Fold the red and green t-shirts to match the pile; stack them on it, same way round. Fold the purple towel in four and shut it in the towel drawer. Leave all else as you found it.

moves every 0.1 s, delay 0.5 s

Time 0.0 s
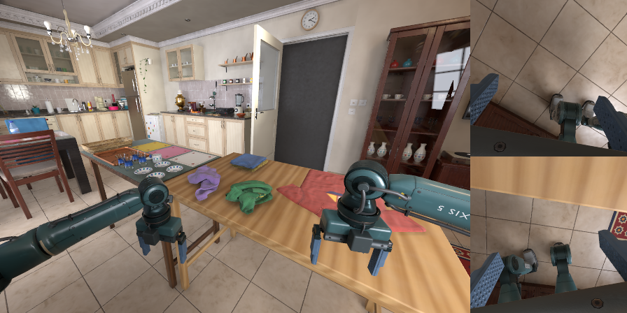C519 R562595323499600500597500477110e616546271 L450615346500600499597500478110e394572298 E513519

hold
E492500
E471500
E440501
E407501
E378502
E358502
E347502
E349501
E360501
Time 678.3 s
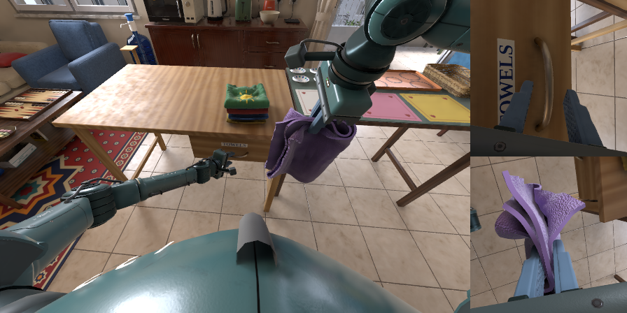C548 R543562324497596527507473596011e613519280 L498650379547549574474587459036e421591293 E505548

L503503505
L503503504
L503503504
L503503504
L502502504
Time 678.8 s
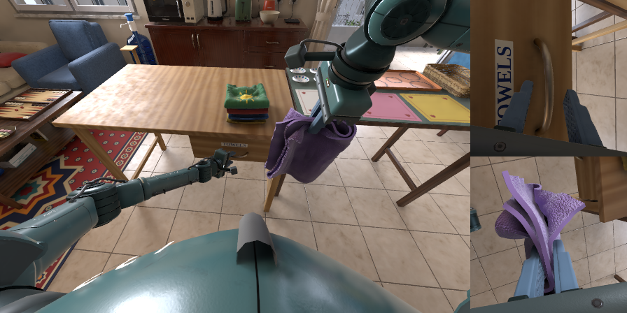C548 R543562324497596527507473596011e613519280 L499652381547549574474587459036e424592294 E505548

L503502504
L503503505
L503503505
L503502504
L503502504
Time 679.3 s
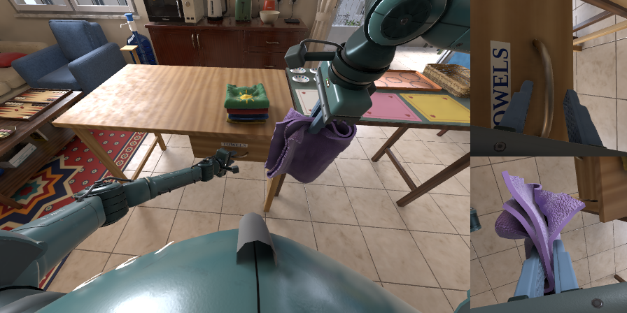C548 R543562324497596527507473596011e613519280 L501653383547549574474587459036e428592294 E505548

L502503504
hold
hold
hold
L500500499500500500464
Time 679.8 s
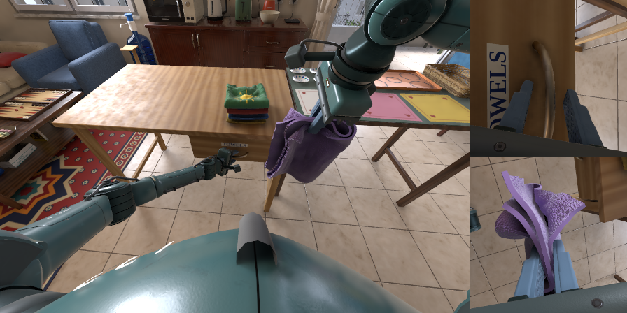C548 R543562324497596527507473596011e613519280 L502654385547549574474587459036e432593295 E505548

hold
L500500500
hold
hold
hold
hold
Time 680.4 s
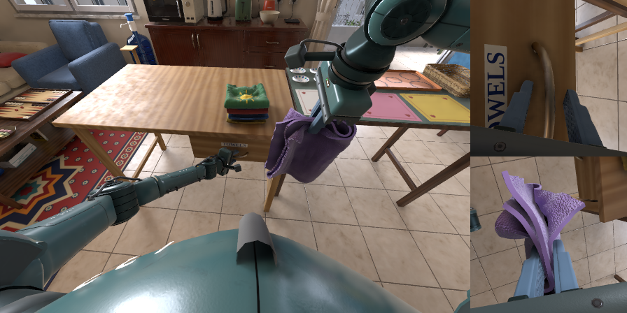C548 R543562324497596527507473596011e613519280 L503655386547548574474587459036e433593295 E505548

hold
hold
hold
hold
hold
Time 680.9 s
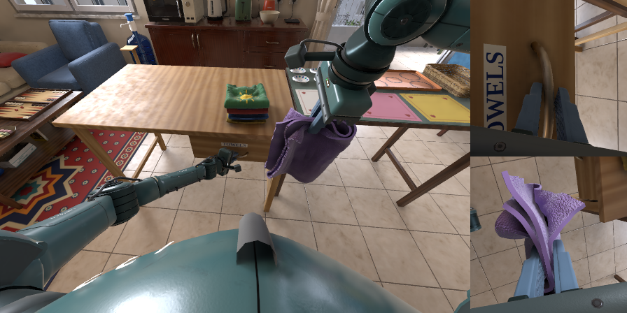C548 R543562324497596527507473596011e613519280 L503655386547548574475588459017e433593295 E505548

L500499499
L499499497
L499499494
L499499492
L499499491
L499499490
L499499489
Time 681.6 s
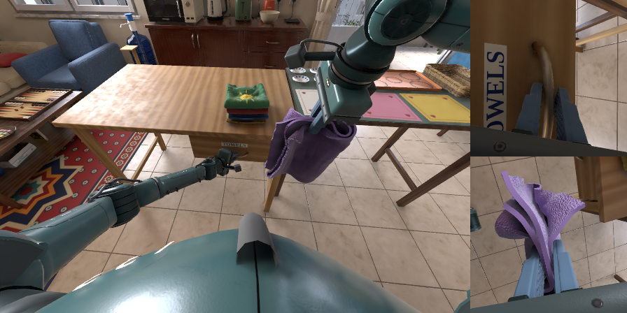C548 R543562324497596527507473596011e613519280 L503655386547548574475588459017e433594294 E505548

L499499489
L499499490
L499499490
L499499490
L499499490
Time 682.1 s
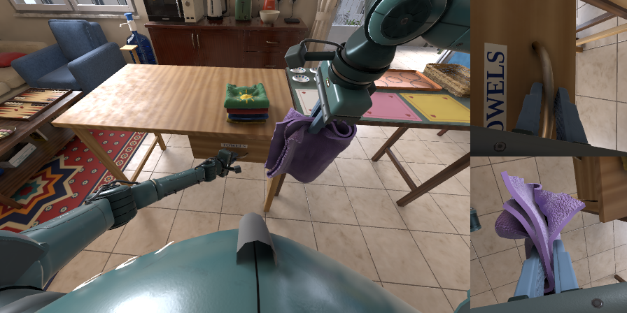C548 R543562324497596527507473596011e613519280 L502655384547548574476588459016e432594293 E505548

L499499491
R500499499 L499499491
L499499491
L499499491
L499499491
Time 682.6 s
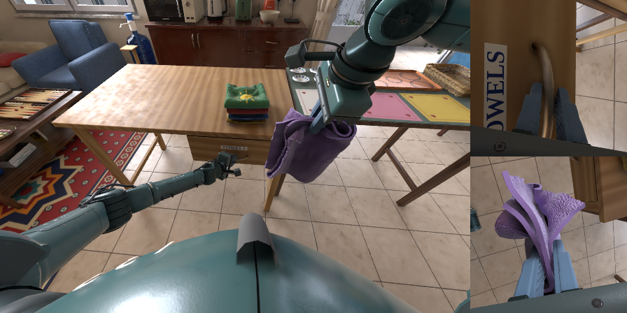C548 R543562324497596527507473596011e613519280 L502655380547548574476588459016e429595291 E505548

L499499490
L499499491
L499499491
L499499491e493496500
L499499490e493496500
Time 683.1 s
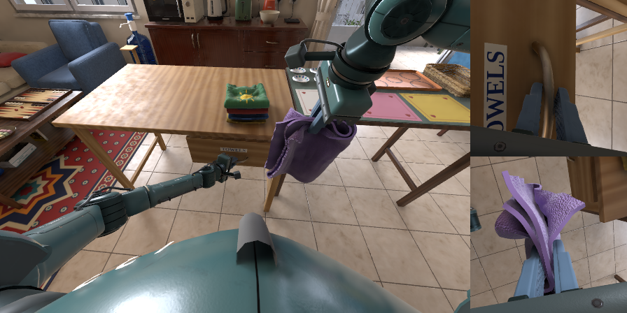C548 R543562324497596527507473596011e613519280 L502655377547548574476588459016e427596290 E505548

L499499491e493497499
L499499491e493499499
L499499490e493499499
L499499490
L499499490
